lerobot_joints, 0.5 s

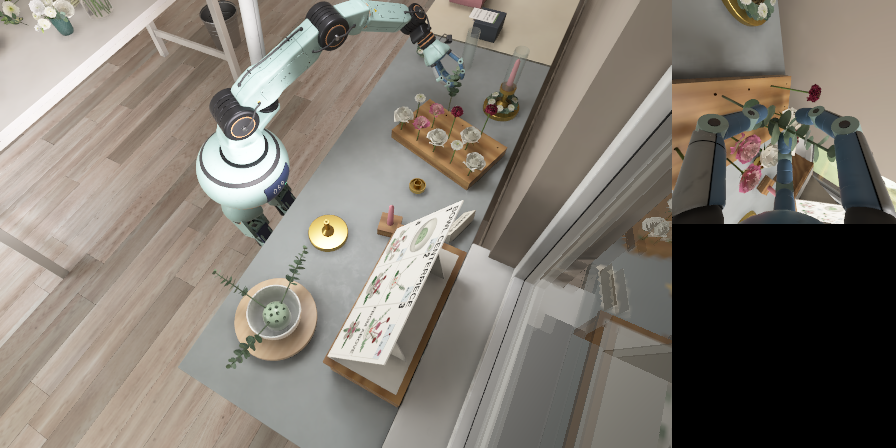R joints -62 57 57 -64 62 133, 496 555 215, 77 -13 -62, 44 -59 68, 34, tips 0 -30 147, 19 12 146, -18 12 146. Torso joints 303. Base. Camera 760 -616 1236, -30 40 -87, 87 49 -7
{"j1.pos": -62.1, "j2.pos": 56.6, "j3.pos": 57.0, "j4.pos": -64.3, "j5.pos": 62.3, "j6.pos": 133.0, "grip.pos": 24, "thumb_x.pos": 0.0, "thumb_y.pos": -30.1, "thumb_z.pos": 147.0, "index_x.pos": 19.4, "index_y.pos": 12.2, "index_z.pos": 146.0, "middle_x.pos": -18.4, "middle_y.pos": 11.8, "middle_z.pos": 145.7, "t1.pos": 303.3, "forward.pos": 0.0, "left.pos": 0.0, "turn_left.pos": 0.0}

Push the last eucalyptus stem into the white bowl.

{"j1.pos": -59.0, "j2.pos": 43.4, "j3.pos": 59.8, "j4.pos": -50.6, "j5.pos": 64.6, "j6.pos": 116.6, "grip.pos": 13, "thumb_x.pos": 0.0, "thumb_y.pos": -20.0, "thumb_z.pos": 144.0, "index_x.pos": 9.4, "index_y.pos": 6.3, "index_z.pos": 142.0, "middle_x.pos": -11.1, "middle_y.pos": 6.6, "middle_z.pos": 142.1, "t1.pos": 303.4, "forward.pos": 0.0, "left.pos": 0.0, "turn_left.pos": 0.0}
